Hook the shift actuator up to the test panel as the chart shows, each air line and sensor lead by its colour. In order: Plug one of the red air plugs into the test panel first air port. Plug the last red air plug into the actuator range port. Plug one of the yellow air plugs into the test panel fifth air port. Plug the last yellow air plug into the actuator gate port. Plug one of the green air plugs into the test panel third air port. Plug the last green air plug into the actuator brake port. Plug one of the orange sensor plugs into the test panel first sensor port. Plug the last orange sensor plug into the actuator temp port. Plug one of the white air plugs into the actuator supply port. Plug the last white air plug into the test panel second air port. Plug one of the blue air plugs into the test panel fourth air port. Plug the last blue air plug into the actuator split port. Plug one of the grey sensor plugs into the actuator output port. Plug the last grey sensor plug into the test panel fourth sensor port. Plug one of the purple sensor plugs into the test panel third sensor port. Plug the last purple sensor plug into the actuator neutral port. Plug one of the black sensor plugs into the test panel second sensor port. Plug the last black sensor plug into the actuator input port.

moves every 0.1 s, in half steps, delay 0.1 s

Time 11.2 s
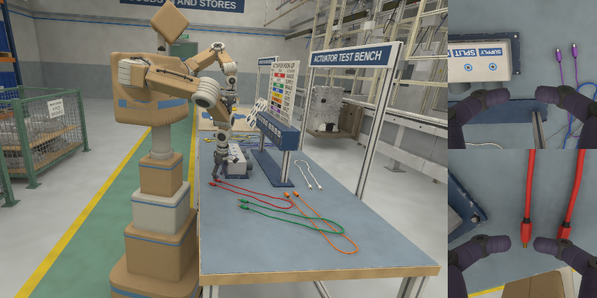C518 R501629530495598519451514414021t500481629i500518630e484522481 L511575635500600500489500599025t500521630i500479630e487474673

R496530499t500499500i500499500
R496516499t500502499i500496499
Rt500497502i500505503
R499498498i500505503
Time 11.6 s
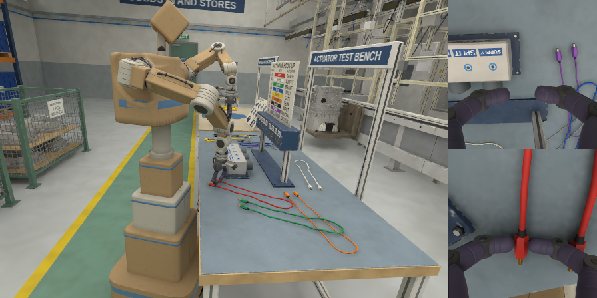C518 R501636530495598519451514414014t500483628i500513628e483528483 L511575635500600500489500599025t500521630i500479630e487474673

Ri500507504
Rt500506501i500499503
Rt500506500i500498502
Rt500506500i500497502
Rt500500499i500501501
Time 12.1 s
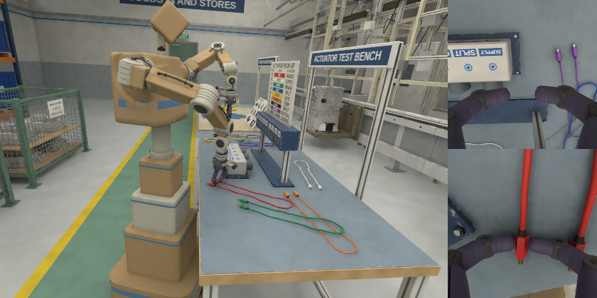C518 R501635530495598519451514414011t500486631i500513629e483527483 L511575635500600500489500599025t500521630i500479630e487474673

Rt500503497i500495498
Rt500507495i500490495
Rt500509495i500486493
Rt500506497i500491496
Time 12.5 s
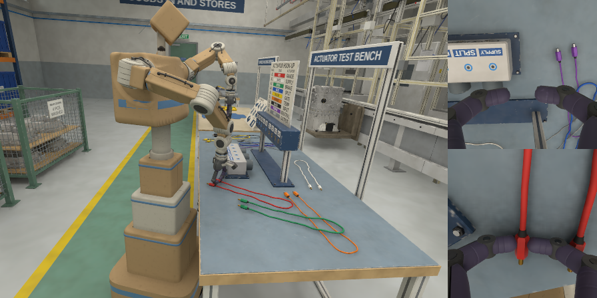C518 R501636530495598519451514414009t500487629i500512628e483528483 L511575635500600500489500599025t500521630i500479630e487474673

Rt500504499i500495499
Rt500502499i500498500
Ri500497500
R496494499
R497462495i500497499
